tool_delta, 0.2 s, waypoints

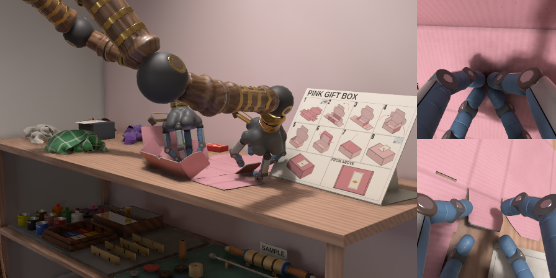R 141 326 1693, -16 71 68, 97 0 22, 60, tips 0 -40 179, 40 0 179, 0 40 178, -40 0 179. L -66 350 1804, 15 97 -21, -97 18 17, 12, tips 0 15 178, 16 0 179, 0 -16 179, -16 0 178. Base. Camera 373, 0 15 99, 100 0 0

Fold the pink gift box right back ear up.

R510496512500499500501t500500500i500500500m500500500r500500501 L497504517500501500519t500519509i501500500m500499500r470497510 B500500500
